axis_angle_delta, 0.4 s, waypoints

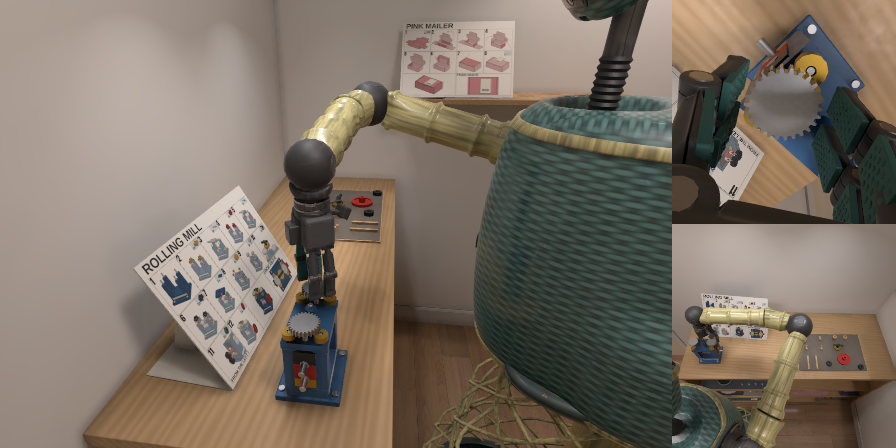R 432 276 199, -1 0 -100, -84 55 0, 58. Base. Camera 43 771 624, 51 -74 -44, -83 -56 -1

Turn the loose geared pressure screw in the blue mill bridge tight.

position: 0.0 0.0 -0.8; rotation: 0.01 0.00 1.00 39.6
base: 0.0 0.0 0.0
